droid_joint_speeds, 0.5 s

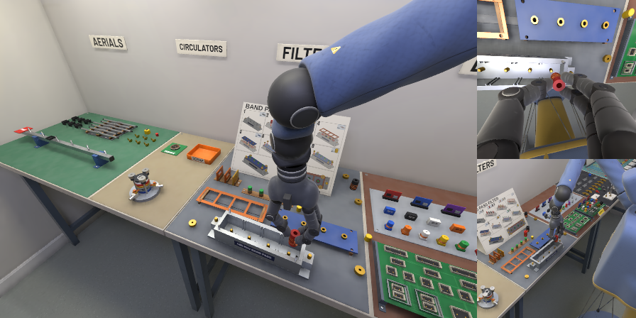R joints 130 12 -115 130 -62 25 -60, 502 3 120, -2 -16 -99, -11 -98 16, 11, tips 0 -17 177, 15 17 178, -15 17 178. Torso joints 595. Camera 138 26 577, 78 27 -57, 32 -95 0

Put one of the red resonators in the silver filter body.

[-0.03, -0.01, -0.01, 0.01, 0.00, -0.04, 0.02, 1.00, 0.000, 0.000, 0.000, 0.000, 0.000, 0.000, 0.000, 0.000, 0.000, 0.000]
